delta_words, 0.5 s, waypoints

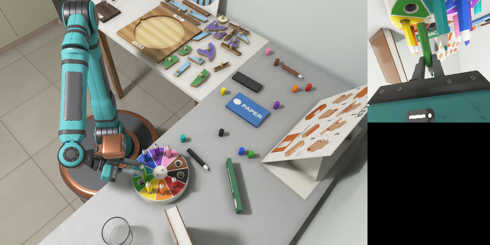R -157 880 380, 94 33 -6, 7 -1 100, 19. Base. Camera 1027, -1 84 54, 100 1 0

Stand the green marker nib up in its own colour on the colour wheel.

R left 17 down 12 near 8 ccw 1 tipright 1 close 6
